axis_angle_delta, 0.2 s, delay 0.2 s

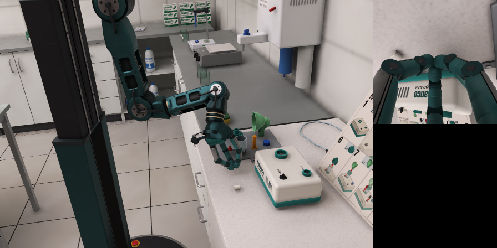R 426 -99 41, 40 -21 -89, 68 72 14, 1, tips 0 -10 152, 6 4 152, -8 5 153. Base. Camera 418 -1030 682, -13 88 -46, 99 11 -7

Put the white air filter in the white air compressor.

position: -0.6 -2.6 0.1; rotation: 0.69 -0.45 -0.57 30.6; gripper: 2.5; thumb: 0.0 -1.0 0.0; index: 1.2 0.7 0.0; middle: -1.0 0.6 -0.1
